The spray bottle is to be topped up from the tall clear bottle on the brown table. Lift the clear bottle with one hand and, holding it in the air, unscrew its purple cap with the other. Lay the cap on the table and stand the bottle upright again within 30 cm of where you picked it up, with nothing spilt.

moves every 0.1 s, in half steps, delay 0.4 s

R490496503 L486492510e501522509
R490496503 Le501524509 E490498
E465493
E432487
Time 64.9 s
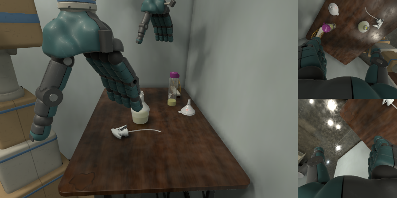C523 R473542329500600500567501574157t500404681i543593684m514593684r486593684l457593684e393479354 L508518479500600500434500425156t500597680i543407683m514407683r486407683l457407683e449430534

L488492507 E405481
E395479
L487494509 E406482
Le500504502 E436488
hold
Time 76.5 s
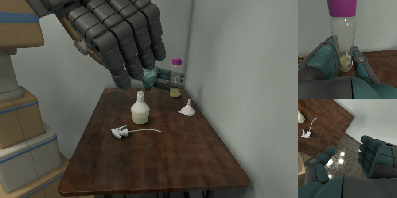C523 R491518332548587510553481418079t500446681i543551684m514551684r486551684l457551684e386492349 L540573471597519487488494401044t500527694i543457698m514457698r486457698l457457698e409531521

R494496501513528503500 L501454401497514486500t500399438i500566480m500567480r500567480l500566480
R494496501515526503500 L496464400499512486500t500400440i500566480l500566480
R494496501515526503500 L489472398503510487500t500399438i500565481m500565481l500565481
R496498501515526503500 L485478395505508486500t500399440i500565480m500565480r500565480l500565480
R497496503515528503500 L481486396505506486500t500398438i500565480m500565480r500565480
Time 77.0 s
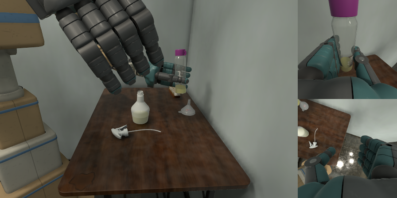C523 R491518332548587510531494405079t500446681i543551684m514551684r486551684l457551684e386491349 L541559446595509470471490405043t500530694i543462698m514462698r486462698l457462698e413534514

R496496501515528503500 L475494397507506488500t500399440
R494496501515526503500 L471498396510506489500t500398438i500565480m500565480r500565480l500565480
R494496501515526503500 L467502397510504491500t500398440
R496496501515526504500 L463504398510504491500t500398438
R496496501515526504500 L461508398512506491500t500398440
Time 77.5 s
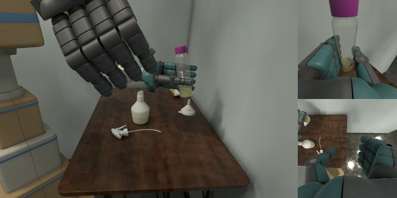C523 R491518332548587510505509401079t500446681i543551684m514551684r486551684l457551684e386492350 L539553418593498463463497407042t500531695i543463698m514463698r486463698l457463698e413541494

R496496501515528503500 L461508398514506490500t500398438
R497498503515528503500 L461508398514506490500t500398440
R497498503515526503500 L461508398512508491500t500398438
R496496501513526503500 L463510400512510491500t500398440
R494496501513524503500 L465510399514512490500t500398438
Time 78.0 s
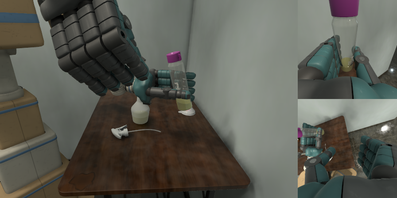C523 R491518332547587511480523405079t500446681i543551684m514551684r486551684l457551684e386491350 L531555390591493459460509409042t500531695i543463698m514463698r486463698l457464698e409544471

R494496501513522503500 L465508399514512488500t500398440
R494496501511518502500 L466506401512514489500t500398438
R496496501507512502500 L467504405512514491500t500398440
R496496501502506501500 L469504417510514491500t500398438
R496496501502502500500 L474502436509512494500t500398440
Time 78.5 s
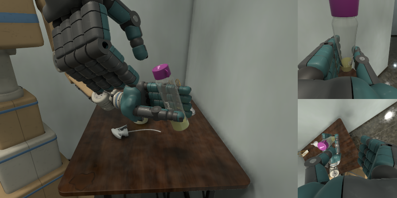C523 R491518332548587510456534417079t500446681i543551684m514551684r486551684l457551684e386491350 L521558362587490452455525414042t500531695i543463698m514463698r486463698l457464698e409541452

L484498467505508497500t500398438
R494496501500500500500 L492494492t500398440
Lt500398438
R495496503 Lt500398440
Lt500398438
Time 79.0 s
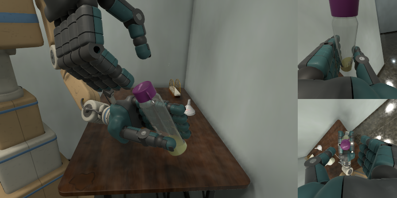C523 R491518332548587511447538424079t500446681i543551684m514551684r486551684l457551684e386491350 L514561338580487441449537422042t500531695i543463698m514463698r486463698l457464698e414534438

R496498501t500502500i500498500m500498500r500498500l500498500 Lt500398440
R499506502498498499500t500505500i500495500m500495500r500495500l500495500 Lt500398438
R501514504495494497500 Lt500398440
R503528505491492496500t500505500i500495500m500495500r500495500l500495500 L496494501t500398438
R507538504489490497500t500505500i500495500m500495500r500495500l500495500 Lt500398440
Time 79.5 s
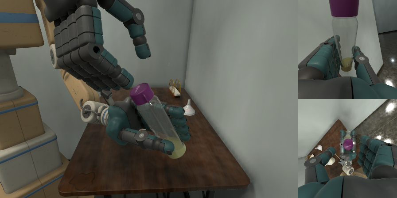C523 R491518332548587510447538424079t500446681i543551684m514551684r486551684l457551684e386491350 L513561337579488440448538423042t500531695i543463698m514463698r486463698l457464698e414534437

R512542505491490496500t500505500i500495500m500495500r500495500l500495500 Lt500398438
R514538505495494497500t500505500i500495500m500495500r500495500l500495500 Lt500398440
R512532505498498499500t500505500i500495500m500495500r500495500l500495500 Lt500398438
R509522504t500505500i500495500m500495500r500495500l500495500 Lt500398440
R503510503t500505500i500495500m500495500r500495500l500495500 Lt500398438
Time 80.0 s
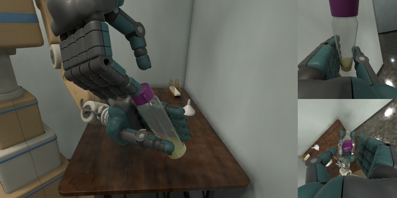C523 R493525333549587508452534419069t500451681i543546684m514546684r486546684l457546684e386494352 L513561337579488440448538423042t500531695i543464698m514463698r486463698l457464698e414534437

Rt500505500i500495500m500495500r500495500l500495500 Lt500398440
Rt500505500i500495500m500495500r500495500l500495500 Lt500398438
Rt500506500i500495500m500495500r500495500l500495500 Lt500398440
Rt500506500i500495500m500495500r500495500l500495500 Lt500398438
Rt500506500i500495500m500495500r500495500l500495500 Lt500398440
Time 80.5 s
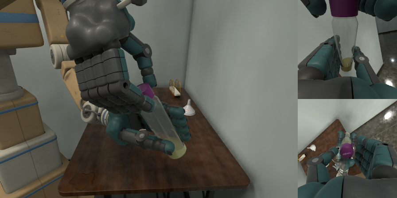C523 R497533334549587508455533417056t500456681i543539684m514539684r486539684l457539684e387493354 L513561337579488440448538423042t500531695i543464698m514463698r486463698l457464698e414534437

Rt500502500i500495500m500495500r500495500l500495500 Lt500398438
Ri500495500m500495500r500495500l500495500 Lt500398440
Ri500495500m500499500r500495500l500495500 Lt500398438
Ri500495500r500495500l500495500 Lt500398440
Ri500494500r500499500l500494500 Lt500398438
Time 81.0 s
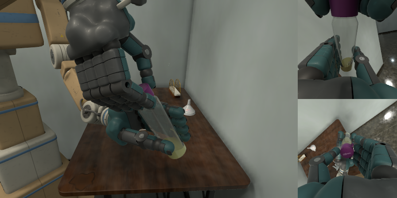C523 R497533334549587508455533417043t500463681i543531684m514531684r486531684l457531684e387494354 L513561337579488440448538424042t500531695i543464698m514463698r486463698l457464698e414534437

Lt500398440
Ri500494500r500501500l500494500 Lt500398438
Rt500501499 Lt500398440
Ri500494499l500494499 Lt500398438
Ri500493499l500493499 Lt500398440
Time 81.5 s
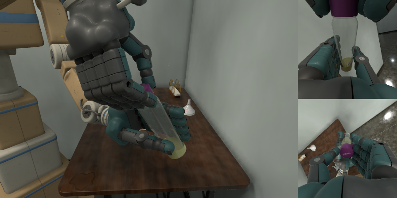C523 R497533334549587507455533417039t500462681i543527684m514527684r486527684l457527684e387494354 L513561337579488440448538423042t500531695i543464698m514463698r486463698l457464698e414534437

Lt500398438
Rt500501500 Lt500398440
R494496501496490499500 Lt500398438
R494496501487476497500 Lt500398440
R494496501478462495500i500498499m500498499r500498499l500498499 Lt500398438
R495496503472450495500t500513497i500494498m500494498r500494498l500494498 Lt500398440
R495496503466440494500t500522493i500490497m500490497r500490497l500490497 Lt500398438
R497494503461434493500t500529490i500487496m500487496r500487496l500487496 Lt500398440
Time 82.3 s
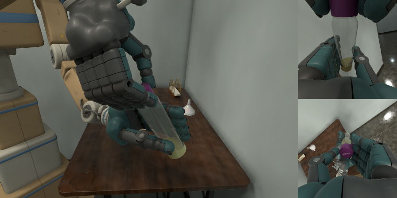C523 R497533334549587508457532415040t500461681i543526684m514526684r486526684l457526684e387494354 L513561337579488440448537423042t500531695i543464698m514463698r486463698l457464698e414534437

R497492505457424492500t500529490 Lt500398438
R499490504453412491500t500527491m500487496 Lt500398440
R502488508448406490500t500524492i500487496m500486495r500487496l500487496 Lt500398438
R505488513448404488500i500487496m500485495r500487496l500487496 Lt500399440
R505486519450404490500t500518495i500488497m500488497r500488497l500488497 Lt500398438
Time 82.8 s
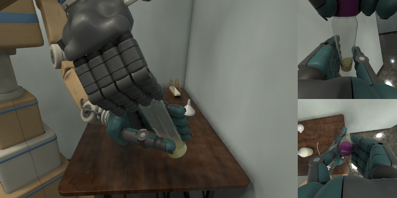C523 R496534333549587507501507400037t500463680i543526684m514526684r486526684l457526684e386494354 L514561338580488441448536422042t500531695i543463698m514463698r486463698l457464698e414534437

R504486526450402490500i500488497m500488497r500488497l500488497 Lt500399440
R501488531451402491500 Lt500398438
R496496528451402491500t500508498i500488497m500488497r500489497l500488497 Lt500399440
R496500524451404493500t500509497r500488497 Lt500398438
R493502522449404494500t500510497i500488497m500488497l500488497 Lt500398440
